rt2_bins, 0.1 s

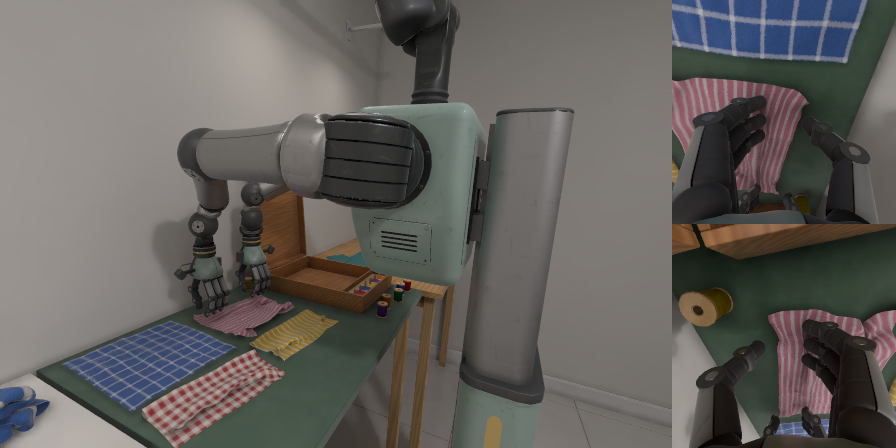R 613 -162 40, -3 0 -100, -100 6 3, 45, tips 0 -32 145, 23 29 147, 0 31 146, -23 28 147. L 624 9 38, -3 -1 -100, 100 0 -3, 41, tips 0 30 146, 23 -28 147, 0 -29 147, -23 -30 147. Base. Camera -90 622 437, 45 -88 -16, -88 -47 5

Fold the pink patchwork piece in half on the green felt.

0 127 128 128 128 128 128 161 128 128 128 128 128 128 128 128 128 128 128 128 127 128 128 128 128 128 162 128 128 128 128 128 128 128 128 128 128 128 128 128 128 128
